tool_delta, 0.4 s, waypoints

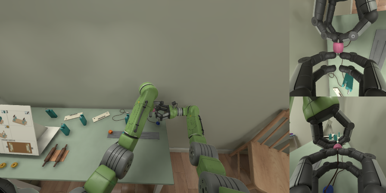R 66 563 489, -100 4 2, 2 0 100, 1, tips 18 -8 131, 18 9 131, -18 5 130, -18 -5 130. L 19 551 494, 1 93 38, -3 38 -93, 6, tips 18 11 130, 18 -11 131, -18 -11 130, -18 11 130. Base. Camera 665, 0 66 76, 100 0 0

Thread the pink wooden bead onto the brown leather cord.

R500500500500500500499t500507495i500487492m500489493r500511493 L500500500500500500495t500497499i500506498m500506498r500494498 B500500500
